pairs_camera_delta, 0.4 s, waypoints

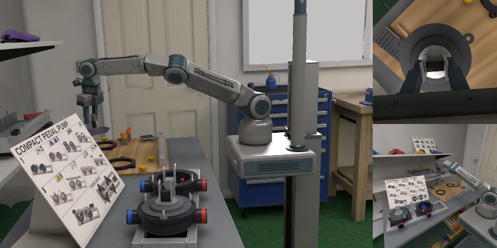R -406 -18 1651, -7 93 35, 52 -26 82, 36. Base. Camera 1399, -4 -97 -22

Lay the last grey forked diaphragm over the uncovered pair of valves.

position x=+81 y=-15 z=-97 rotation rx=-3.7 ry=-27.1 rz=-10.1 grip=-36
